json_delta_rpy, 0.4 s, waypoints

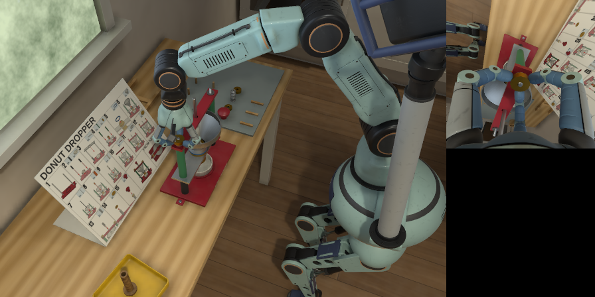R 481 207 245, 0 1 -100, 99 -15 0, 29, tips 0 -23 133, 16 14 132, -21 9 132. Base. Camera 86 862 1120, 24 -60 -77, -93 -37 0

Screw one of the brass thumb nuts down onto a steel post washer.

{"arm": {"position": {"x": -0.9, "y": -0.8, "z": 3.4}, "rotation": {"roll": 0.0, "pitch": -0.1, "yaw": 0.2}, "grip": 0.25, "thumb": {"thumb_x": 0.0, "thumb_y": -3.5, "thumb_z": -0.3}, "index": {"index_x": 2.2, "index_y": 1.1, "index_z": -0.5}, "middle": {"middle_x": -3.5, "middle_y": 0.8, "middle_z": -0.3}}, "base": {"forward": 0.0, "left": 0.1, "turn_left": 0.0}}
